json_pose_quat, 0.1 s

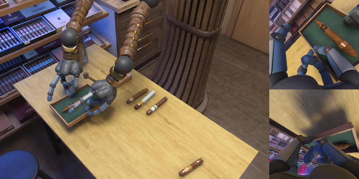R 838 -79 835, 37 21 -91, -12 98 18, 1, tips 0 -8 179, -26 0 113, 0 12 180, -109 0 179. L 836 88 835, 65 -20 -73, -11 -98 17, 2, tips 0 9 179, 110 0 179, 0 -13 180, 26 0 113. Camera 1186 754 1703, -49 -50 -71, -71 70 0
{"right": {"position": [0.838, -0.079, 0.835], "rotation": [0.191, -0.042, 0.976, 0.099], "gripper": 0.001, "thumb": [0.000, -0.008, 0.179], "index": [-0.026, 0.000, 0.113], "middle": [0.000, 0.012, 0.180], "ring": [-0.109, 0.000, 0.179]}, "left": {"position": [0.836, 0.088, 0.835], "rotation": [0.100, 0.931, -0.022, 0.351], "gripper": 0.002, "thumb": [0.000, 0.009, 0.179], "index": [0.110, 0.000, 0.179], "middle": [0.000, -0.013, 0.180], "ring": [0.026, 0.000, 0.113]}}

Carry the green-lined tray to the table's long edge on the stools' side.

{"right": {"position": [0.843, -0.126, 0.835], "rotation": [0.190, -0.042, 0.976, 0.099], "gripper": 0.000, "thumb": [0.000, 0.000, 0.174], "index": [-0.026, 0.000, 0.114], "middle": [0.000, -0.001, 0.173]}, "left": {"position": [0.842, 0.038, 0.835], "rotation": [0.102, 0.930, -0.023, 0.351], "gripper": 0.000, "thumb": [0.000, 0.004, 0.176], "middle": [0.000, 0.000, 0.173], "ring": [0.026, 0.000, 0.114]}}
